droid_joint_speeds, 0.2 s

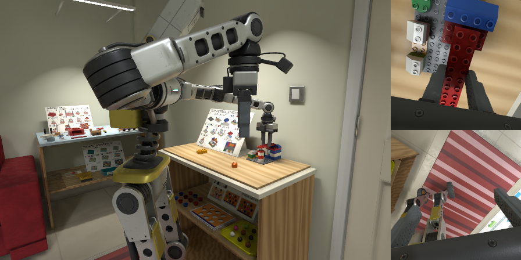R joints 102 75 -78 116 -76 110 -136, 349 -330 350, 0 0 -100, 0 -100 0, 110. L joints 82 53 -99 54 95 -74 45, 521 466 117, 0 0 -100, 70 -72 0, 31. Torso joints 478. Base. Camera 322 -863 442, -15 97 -18, 99 15 -2

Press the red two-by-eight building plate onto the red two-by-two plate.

[0.00, 0.00, 0.00, 0.00, 0.00, 0.00, 0.00, 0.00, -0.01, -0.01, 0.00, -0.02, 0.00, 0.01, -0.02, 1.00, 0.000, 0.000, 0.000, 0.00]
